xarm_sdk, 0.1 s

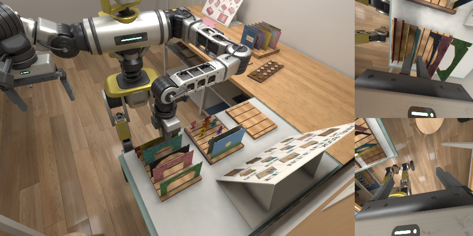R 298 -286 340, 0 0 -100, 0 -100 0, 110. L 405 21 160, 0 0 -100, 99 13 0, 14. Base. Camera 795 -110 700, -62 27 -73, 38 92 2
right.set_servo_cartesian([298.1, -285.8, 339.7, -180.0, 0.0, 0.0])
right.set_gripper_position(850)
left.set_servo_cartesian([404.6, 21.2, 159.8, -180.0, -0.2, 97.4])
left.set_gripper_position(111)
base.move(0.0, 0.0, 0.0)

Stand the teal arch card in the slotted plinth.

right.set_servo_cartesian([298.1, -285.7, 339.7, -179.9, 0.0, 0.0])
left.set_servo_cartesian([404.5, 21.3, 157.8, -179.9, -0.1, 97.3])
base.move(-0.2, 0.0, 0.0)
